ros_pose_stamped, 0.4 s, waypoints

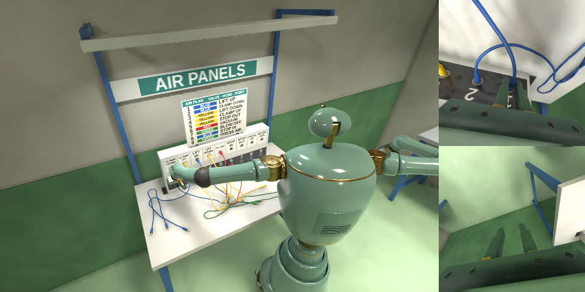R 327 -496 208, 41 12 -91, -26 97 1, 31. L 323 757 106, 40 17 -90, -40 92 -1, 13. Base. Camera -724 488 1079, 83 -1 -55, -4 -100 -4
right_pose: {position: {x: 0.3267, y: -0.4956, z: 0.2076}, orientation: {x: -0.127, y: 0.968, z: 0.034, w: 0.215}}
right_gripper: {position: 0.0311}
left_pose: {position: {x: 0.3233, y: 0.7569, z: 0.1056}, orientation: {x: -0.197, y: 0.954, z: 0.042, w: 0.220}}
left_gripper: {position: 0.0133}
base: {forward: 0.0000, left: 0.0000, turn_left: 0.000}

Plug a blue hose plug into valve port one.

right_pose: {position: {x: 0.3263, y: -0.4956, z: 0.2078}, orientation: {x: -0.127, y: 0.968, z: 0.034, w: 0.215}}
left_pose: {position: {x: 0.3310, y: 0.7624, z: 0.0858}, orientation: {x: -0.191, y: 0.957, z: 0.037, w: 0.213}}
left_gripper: {position: 0.0000}
base: {forward: 0.0000, left: 0.0001, turn_left: 0.000}
